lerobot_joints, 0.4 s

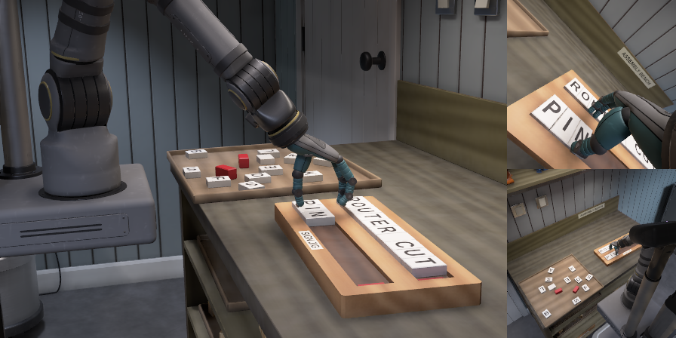R joints 69 18 36 125 48 12 -77, 434 -182 60, 1 1 -100, 100 -8 0, 55, tips 13 5 105, 18 73 106, 3 73 105. Torso joints 518. Base. Camera 99 -1239 369, 20 95 -23, 98 -21 -3
{"j1.pos": 69.0, "j2.pos": 18.0, "j3.pos": 36.1, "j4.pos": 125.1, "j5.pos": 47.5, "j6.pos": 12.1, "j7.pos": -77.0, "grip.pos": 68, "thumb_x.pos": 12.8, "thumb_y.pos": 5.5, "thumb_z.pos": 104.6, "index_x.pos": 17.6, "index_y.pos": 72.9, "index_z.pos": 105.6, "middle_x.pos": 3.1, "middle_y.pos": 72.7, "middle_z.pos": 105.5, "t1.pos": 517.8, "forward.pos": 0.0, "left.pos": 0.0, "turn_left.pos": 0.0}

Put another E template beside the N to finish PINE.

{"j1.pos": 17.4, "j2.pos": 14.3, "j3.pos": -2.4, "j4.pos": 122.8, "j5.pos": 25.7, "j6.pos": 6.5, "j7.pos": -27.9, "grip.pos": 55, "thumb_x.pos": 12.9, "thumb_y.pos": 11.4, "thumb_z.pos": 104.6, "index_x.pos": 17.5, "index_y.pos": 68.1, "index_z.pos": 105.7, "middle_x.pos": 3.1, "middle_y.pos": 67.7, "middle_z.pos": 105.5, "t1.pos": 517.7, "forward.pos": 0.0, "left.pos": 0.2, "turn_left.pos": 0.0}
